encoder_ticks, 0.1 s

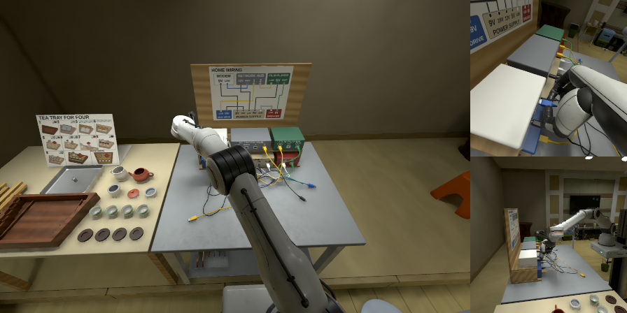R joints -29 56 54 -69 92 114, 796 218 131, 38 2 -93, -5 -100 -4, 1, tips 23 50 154, 26 82 156, 9 64 89, -15 61 80, -32 59 72. Torso joints 520. Base. Head -2 42. Camera 25 155 794, 74 -3 -67, -3 -100 0
1718,2688,2660,1264,3098,3347,1,23,50,154,26,82,156,9,64,89,-15,61,80,-32,59,72,520,0,0,2048,2026,2525

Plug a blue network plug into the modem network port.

1718,2695,2648,1259,3107,3339,0,23,49,154,26,82,157,9,64,89,-15,61,80,-31,59,72,520,0,0,2048,2025,2525
